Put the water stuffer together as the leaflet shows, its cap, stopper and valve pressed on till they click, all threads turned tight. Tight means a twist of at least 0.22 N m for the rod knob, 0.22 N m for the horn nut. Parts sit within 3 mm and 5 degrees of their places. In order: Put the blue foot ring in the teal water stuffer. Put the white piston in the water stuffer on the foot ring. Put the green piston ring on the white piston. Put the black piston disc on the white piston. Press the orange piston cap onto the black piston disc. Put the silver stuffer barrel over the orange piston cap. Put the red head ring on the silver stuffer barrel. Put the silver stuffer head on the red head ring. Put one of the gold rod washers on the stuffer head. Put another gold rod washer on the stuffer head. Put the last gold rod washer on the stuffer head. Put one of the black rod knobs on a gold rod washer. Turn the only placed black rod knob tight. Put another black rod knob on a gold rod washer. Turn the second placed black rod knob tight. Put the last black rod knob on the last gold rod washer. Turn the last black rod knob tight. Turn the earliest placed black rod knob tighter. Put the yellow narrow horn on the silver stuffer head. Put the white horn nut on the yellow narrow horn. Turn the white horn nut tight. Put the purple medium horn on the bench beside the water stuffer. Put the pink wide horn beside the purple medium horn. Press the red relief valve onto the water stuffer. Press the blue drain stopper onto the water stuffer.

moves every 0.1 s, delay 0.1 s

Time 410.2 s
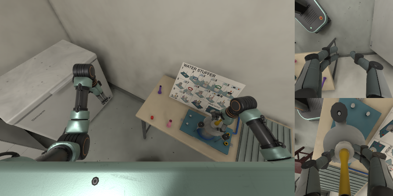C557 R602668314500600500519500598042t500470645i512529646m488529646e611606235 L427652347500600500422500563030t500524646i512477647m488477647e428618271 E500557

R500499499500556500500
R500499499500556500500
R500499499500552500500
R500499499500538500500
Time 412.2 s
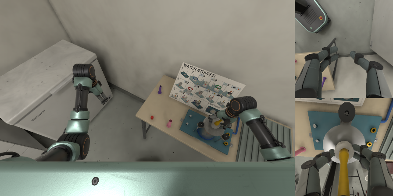C557 R602668314500600500591500459041t500470645i512528646m488529646e611606235 L427652347500600500422500563030t500524646i512477647m488477647e428618271 E500557

R500499498500505499500
R499499498500506499500
R499499498500506500500
R500499499500498500500
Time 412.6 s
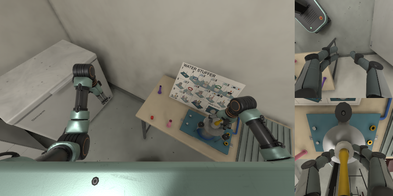C557 R602668314500600500588500452041t500470645i512528646m488529646e611607235 L427652347500600500422500563030t500524646i512477647m488477647e428618271 E500557

hold
hold
hold
hold
R500499499500503500500
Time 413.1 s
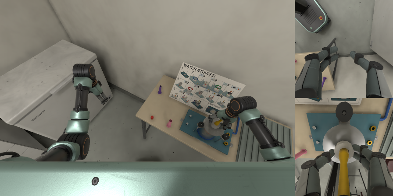C557 R602668314500600500589500455041t500470645i512528646m488529646e611607235 L427652347500600500422500563030t500524646i512477647m488477647e428618271 E500557

R500499499500506500500
hold
hold
hold
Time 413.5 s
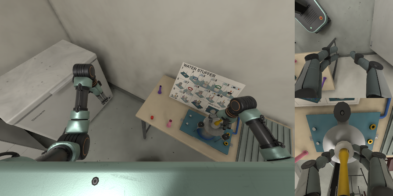C557 R602668314500600500587500451041t500470645i512528646m488529646e611607235 L427652347500600500422500563030t500524646i512477647m488477647e428618271 E500557

Rt500507498i500495499m500495499 L487504490500494500500
R500498499t500501500i500499500m500499500 L472510480500488500500
R500497499t500499500i500502500m500502500 L462514473500484500500
R499495499t500498500i500503500m500503500 L457515470500482500500
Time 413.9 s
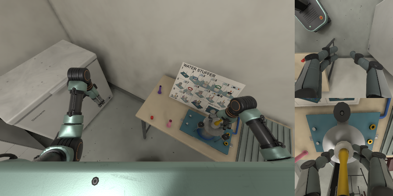C557 R602668314500600500587500451043t500468645i512528646m488529646e611607235 L419655342500600500416500554030t500524646i512477647m488477647e422618267 E500557

R499485499t500497500i500504500m500504500 L456516470501481500500
R500473499t500495500i500506500m500505500 L457516470501481500500
R500462499t500496500m500505500 L457516469500481500500
R500456499i500504500 L457516469500481500500
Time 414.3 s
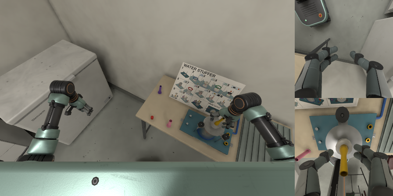C557 R602660314500600500587500451052t500464645i512533646m488534646e615603236 L401662329499600500404499528030t500524646i512477647m488477647e402616252 E500557

R500455498 L457516469500481499500
R500458499 L458515470500481499500
R500468499 L465512476500485500500
R500479499 L474509482500489500500
